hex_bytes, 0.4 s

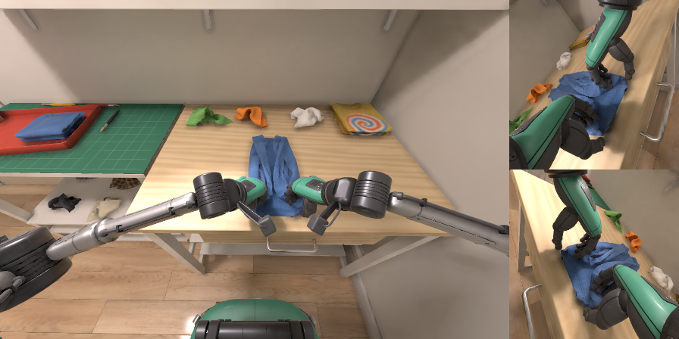R 123 437 239, -1 100 2, -57 -2 82, 33, tips 15 23 124, 21 71 125, 4 71 125, -13 70 122, -28 71 109. L 1 438 237, 1 100 2, -57 2 -82, 31, tips 15 -24 124, 21 -70 126, 4 -70 125, -13 -70 122, -27 -73 109. Base. Head 0 38. Camera 454, 0 75 66, 100 0 0

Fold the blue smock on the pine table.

805800800800800800CB680383D8038017BF8048007C58028007A48017FE7A9801800800800800800800D1F8037B28008018588037FF83C8088008698007FE859800800800800800800
